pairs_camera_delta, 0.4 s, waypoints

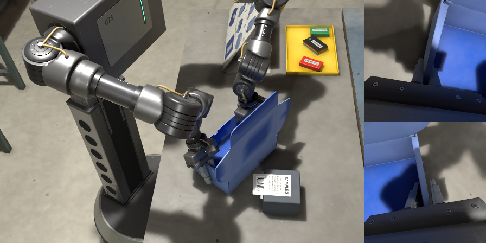R 95 184 1479, 35 86 38, -69 51 -51, 23. L 255 30 1590, 24 74 63, -70 58 -41, 9. Base. Camera 1259, -11 -66 -75

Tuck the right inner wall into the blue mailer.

R: position x=+1 y=+10 z=+5 rotation rx=-3.8 ry=+2.6 rz=+1.2 grip=-21 | L: position x=-1 y=+1 z=+0 rotation rx=-0.3 ry=+1.7 rz=+0.8 grip=-9 | base forward=+0 left=+0 turn_left=+0.0
